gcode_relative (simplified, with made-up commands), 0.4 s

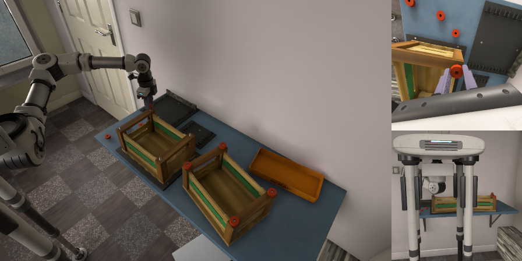R 767 22 175, -1 0 -100, 91 41 0, 28. Base. Camera 243 -721 873, 54 46 -70, 65 -76 1

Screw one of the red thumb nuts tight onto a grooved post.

G91 G1 X0.1 Y0.1 Z-10.1 A0.0 B0.0 C0.0 S0.4
